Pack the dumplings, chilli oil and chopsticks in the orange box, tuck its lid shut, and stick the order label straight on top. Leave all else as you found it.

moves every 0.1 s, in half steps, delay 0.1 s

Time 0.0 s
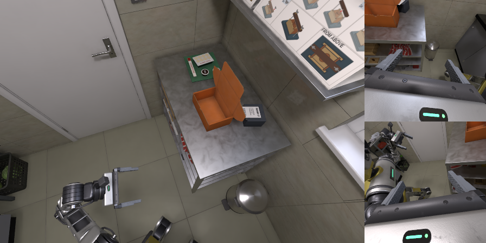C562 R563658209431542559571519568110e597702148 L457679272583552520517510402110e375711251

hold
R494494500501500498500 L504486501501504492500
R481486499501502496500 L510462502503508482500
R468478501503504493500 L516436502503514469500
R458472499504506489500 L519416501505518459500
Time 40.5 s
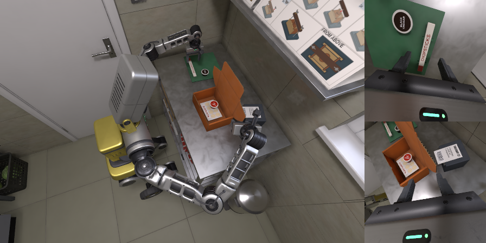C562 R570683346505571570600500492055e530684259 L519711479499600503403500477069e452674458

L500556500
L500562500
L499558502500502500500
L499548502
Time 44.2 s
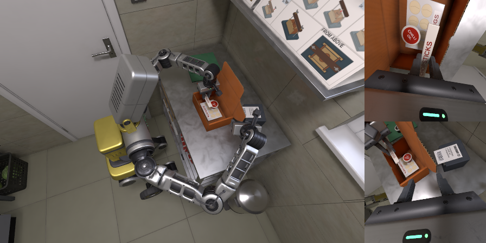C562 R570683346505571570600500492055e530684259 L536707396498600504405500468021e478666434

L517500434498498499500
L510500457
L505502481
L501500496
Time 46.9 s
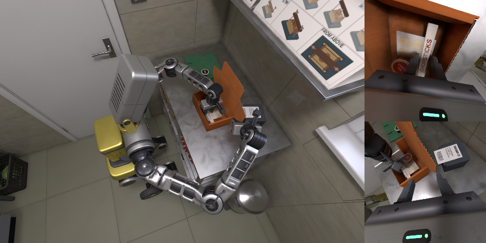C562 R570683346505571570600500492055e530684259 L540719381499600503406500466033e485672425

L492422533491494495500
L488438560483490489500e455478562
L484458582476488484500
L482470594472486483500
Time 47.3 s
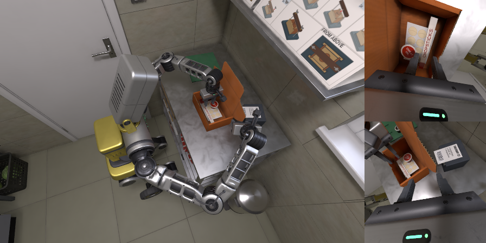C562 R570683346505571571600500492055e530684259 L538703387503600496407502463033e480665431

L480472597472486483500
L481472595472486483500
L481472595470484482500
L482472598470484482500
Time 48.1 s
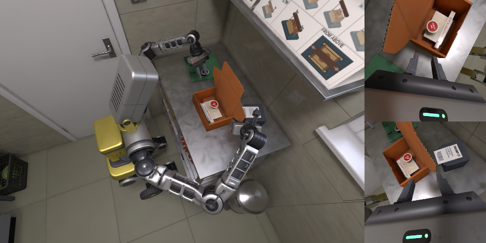C562 R570683346505571570600500492055e530684259 L531691426532586461418505443033e448675460

L528476538468484482500
L526486516479490488500
hold
L502498501499498497500
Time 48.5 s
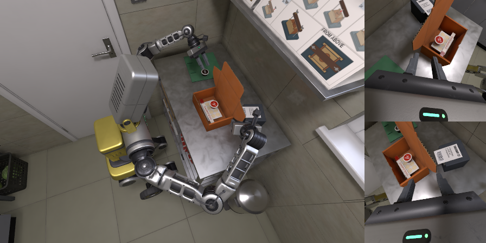C562 R570683346505571570600500492055e530684259 L536685438550568447427500431033e444680462

hold
hold
R511508511500488500500 L517508500500512500523
R521518523500476500500 L531514497500524500500
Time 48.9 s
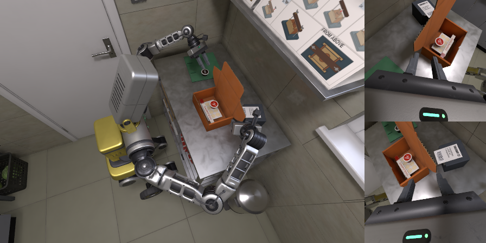C562 R570683346505571570600500492055e530684259 L536685438552567447428500431033e443680462

R525530535500470500500 L543524488499528502500
R521536540500472500500 L543530482499526502500
R510540542500484500500 L536536473500516500500
R502540541 L527538468
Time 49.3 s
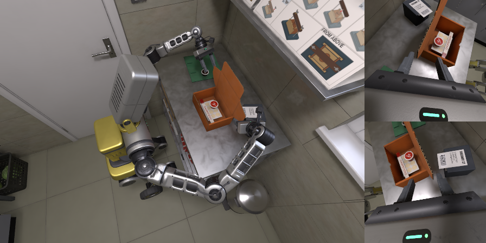C562 R574688351493571570600500509055e534685270 L543688437542567439418500443056e456680456

R495534535 L519530471
R496526526 L515524478
R499514515 L508514486500500500500
L502504494
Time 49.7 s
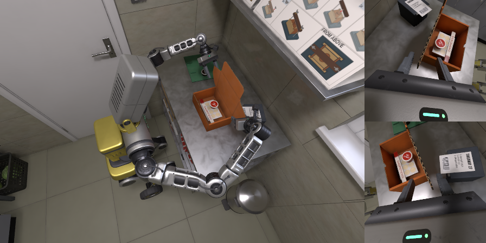C562 R574696359490571570599500514055e535688274 L548695431539567437415500447056e460683455

R498500499
hold
R500500500500500500460 L499500502500500500460
R500500500500500500460 L500500500500500500460
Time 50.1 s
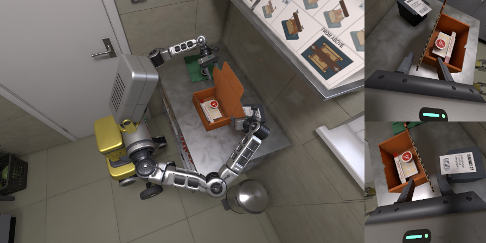C562 R574697360490571570599500514055e535689274 L549697430539567437415500447056e460683455

R500500500500500500460 L500500500500500500460
L500500500500500500483
hold
hold
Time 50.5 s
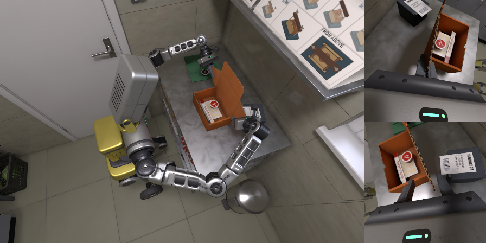C562 R574697360490571570599500514055e535689274 L549697430539567437415500447003e460683455

R500500500500500500460
R500500500500500500485
R500500500500502500500 L500500500500498500500
R496500500500512500500 L497500497500486500500
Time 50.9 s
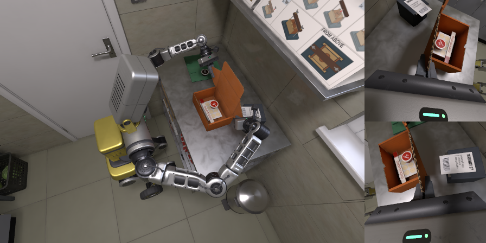C562 R574697360490571570599500514002e535689274 L549697430539567437415500448002e460683455

R491500501500526500500 L494500493500472500500e454500525
R485500501500540500500 L490500492500460500500
R482500502500550500500 L487500489500452500500
R481500504500552500500 L488500487502448501500
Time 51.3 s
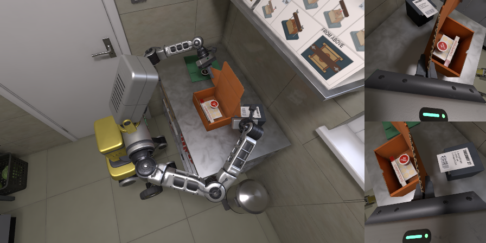C562 R572697360503571571600500496002e533690268 L548697429550567445426500433002e452683459

R481500506499552502500 L489500485502446501500
R482500508499552502500 L491500484500446500500
R482500508499552502500e503474508 L492500482499448502500
R483500511499552502500 L494500481499450502500
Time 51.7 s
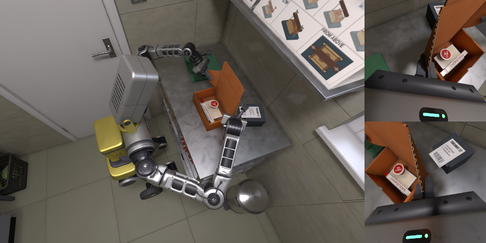C562 R568697361530570564591500458002e532688263 L545697426568567469458500409002e442681463

R485500511499552502500 L497500480500448500500
R487500512499552502500 L499500480500448500500
R488500515499552502500 L499500480500450500500
R488502515501552498500 L501500481501450498500
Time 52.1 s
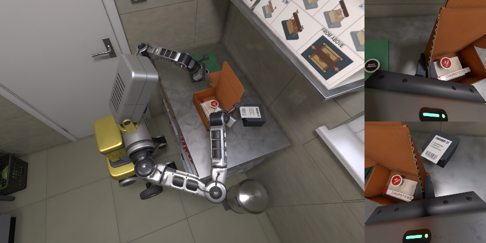C562 R565697364553570548568500426002e534683269 L544697422574567497496500400002e444676462

R486504514502552494500 L499502480501450492500
R485508511508546486500 L496506481503454482500
R482514508512538475500 L492512482507460471500
R480520501516522463500e501506520 L486518486511476459500e517516494
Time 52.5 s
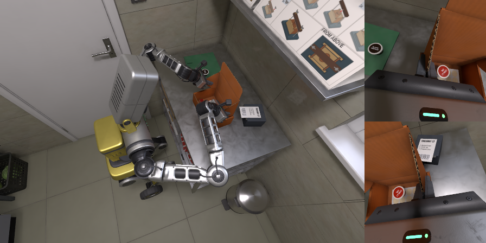C562 R562697367571565527535500406002e536680283 L544697417574562525532500405002e455673457

R481522495516508457500e500494496 L482520491515494454500
R483522494513500460500e499488491 L482520496516502459500e489530511
R489518496509498469500e499490497 L488516498512502468500e493502506
R494510498504498482500e500492500 L494508498507502481500e497490501
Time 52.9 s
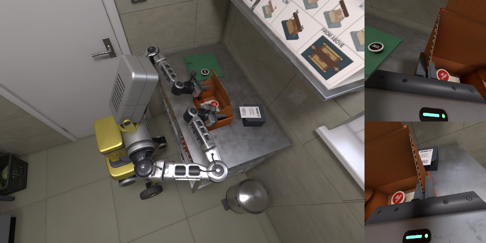C562 R558702366589538526527503404002e536680285 L540702415586534537540497409002e456679457

Le501492498
hold
hold
R500500500499500502540
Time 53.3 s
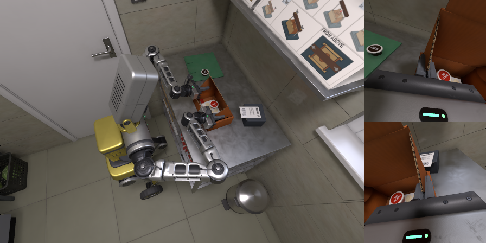C562 R557703366591531528528503404002e536679285 L540703415589526538540497408002e456677457

R500500500500500500540
R500500500500500500540
R500502500500500500530
R500500500
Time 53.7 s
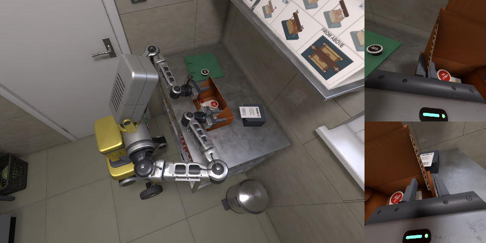C562 R557703366591531528528503404050e536679285 L540703415589526537540497408002e456677457

hold
R496496499499500502500
R481484493495498507500e497464492
R463470484491494512500e492448486
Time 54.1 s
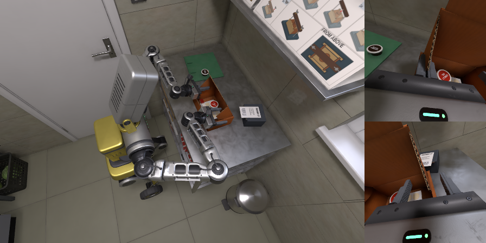C562 R557703366591531528528503404072e536679285 L540703415589526537540497408002e456677457

R445454477485490516500e491448479
R438444472478486518500e487448478
R448446478467480507500e485450484
R464454488458476497500e485450490
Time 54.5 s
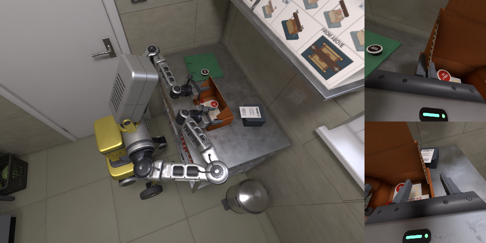C562 R548696362586542530534498406072e534668281 L540703415589526537540497408002e456677457

R473458492453474493500
R473458492454472491500
R473460492454472491500
R475458493454472491500
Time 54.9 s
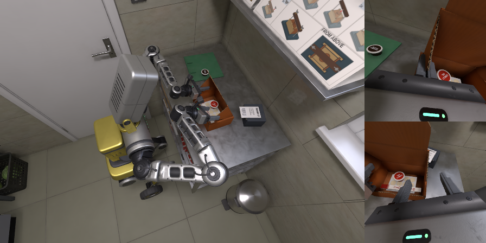C562 R539684359581550531551466421072e530658279 L540703415589526537539497408002e456677457

R478456496452472491500
R483454500455472489500
R492448514455472489500
R504440529455470489500
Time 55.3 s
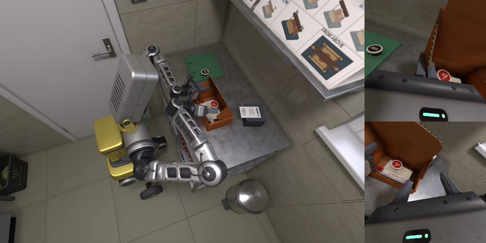C562 R535676358578555529561442446072e526649279 L540703415589526537539497408002e456677457

R512434543457470488500
R518432548457468488500
R520430550457468488500
R521430551459468489500
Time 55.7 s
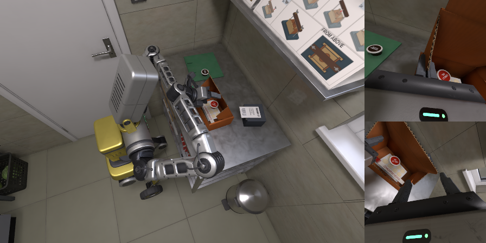C562 R537661366576558528563424486072e522642286 L540703415589526537539497408002e456677457

R529440558464474493500
R544454564473480498500
R552484567483488504500
R548512559493496508500
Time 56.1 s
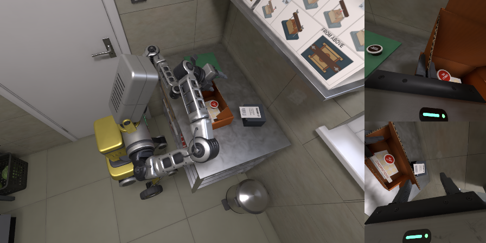C562 R543648379573563526560422519072e518637298 L540703415589526537539497408002e456677457

R521540540497500507500
R492558516496500509500
R467564496494500517500
R460566487492500527500
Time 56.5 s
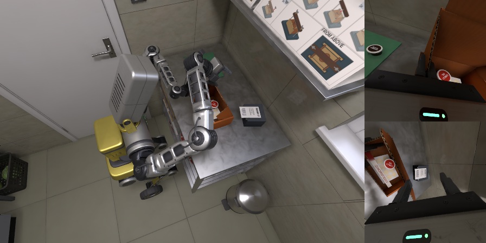C562 R548655387568569525564427524072e519641306 L540703415589527537540497408002e456677457

R468572488489500534500
R481576493486500537500
R494574500486500537500 L500500500
R504568501486500537500
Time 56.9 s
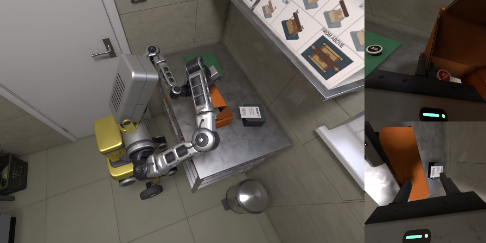C562 R542669385551584519579445529071e522645307 L540703415589525537539497408002e456677457

R509558504487500534500
R513552505489500530500
R517544506491500524500
R519538507492500522500
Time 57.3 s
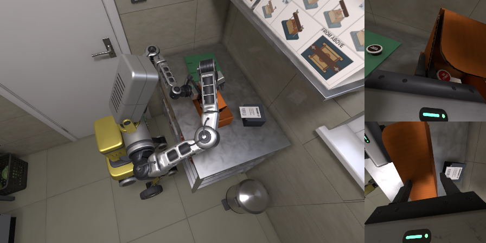C562 R544681386529595511589469533072e524652312 L540703415589526537539497408002e456677457

R516530504493500519500
R512524502495502513500
R508516501498502506500
R504508501
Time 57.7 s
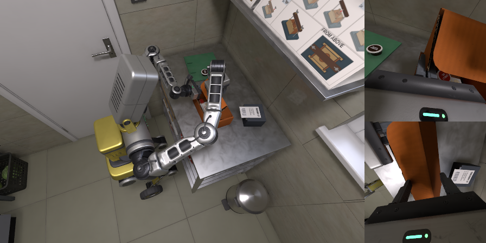C562 R547686387515599505593484534072e524656318 L540703415589526537539497408002e456677457

hold
hold
R502502501500500500473
hold
hold
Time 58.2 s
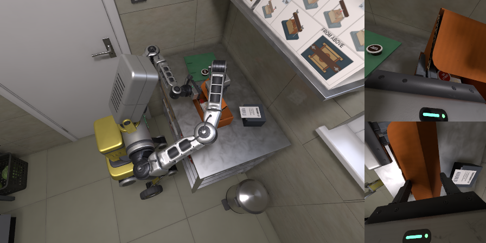C562 R547687387514599505593485534069e524657318 L540703415589526538540497408002e456677457

hold
hold
hold
L500498500500500500518
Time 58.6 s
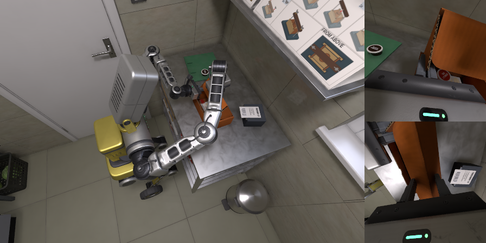C562 R547687387514599505593485534047e524657318 L540703415589526538540497408002e456677457

hold
hold
hold
L487502495499502504500
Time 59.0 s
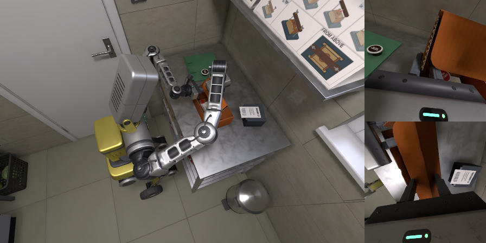C562 R547687387515599505593485534047e524657318 L540703415589526538540497408021e456677457

L466502487496504511500
R500502500 L442500483494504521500
L422498479493506529500
L423496499494510534500
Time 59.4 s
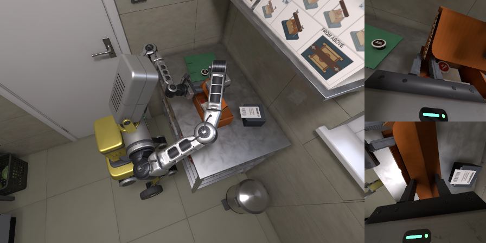C562 R547687387515599505593485534047e524657318 L531703412586537534537498407020e453675458

L439488537493514536500
R496506499502500494500 L470474563491518535500e386486530
R489514496506500483500 L505460570490520533500e415486515
R479522492511500472500 L525456563491518529500
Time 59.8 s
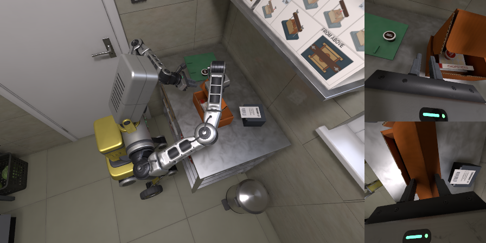C562 R547688387518598506592481533046e525657317 L521699420577559522526501404020e435672464

R474532490513500464500 L528462551493514523500
R472538489516500459500e511492453 L520474533497510514500
R474542490514500458500e507492464
R478540492512500462500 L503500503499502502500
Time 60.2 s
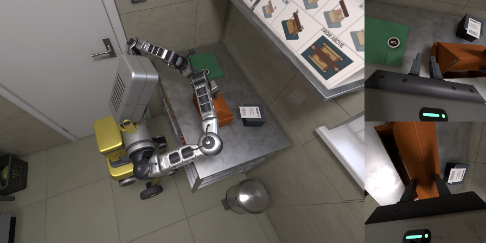C562 R541694385545588516583453530046e528656307 L526691430570570512517500401020e430669464

R481538493512500468500
R483534494
R485528494499500504500
R489520496496500511500
